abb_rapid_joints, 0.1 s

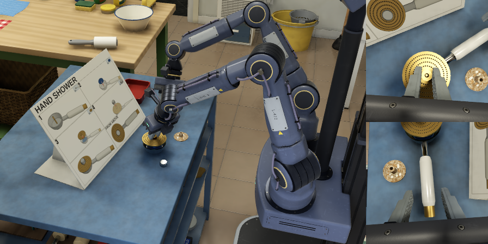R joints -2 38 8 82 8 59 93, 536 -69 55, 0 53 -85, 100 1 0, 46. L joints -47 34 -45 100 29 36 129, 535 87 64, 37 -28 -89, -61 -79 0, 17. Torso joints 370. Base. Camera 131 1280 1030, 20 -78 -59, -97 -25 1
T_ROB_R: MoveAbsJ [-1.7,37.9,7.9,82.2,8.2,58.8,93.3], vmax, fine, tool0;
T_ROB_R: g_MoveTo 46.4;
T_ROB_L: MoveAbsJ [-46.9,33.8,-45.3,99.9,29.3,36.2,129.0], vmax, fine, tool0;
T_ROB_L: g_MoveTo 16.8;
Set_torso [370.0];
Set_base [0.0,0.0,0.0];

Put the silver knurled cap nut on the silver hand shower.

T_ROB_R: MoveAbsJ [-0.9,39.5,7.7,83.3,8.4,56.2,91.8], vmax, fine, tool0;
T_ROB_L: MoveAbsJ [-45.9,34.4,-44.3,100.6,30.2,34.8,128.0], vmax, fine, tool0;
T_ROB_L: g_MoveTo 0.0;
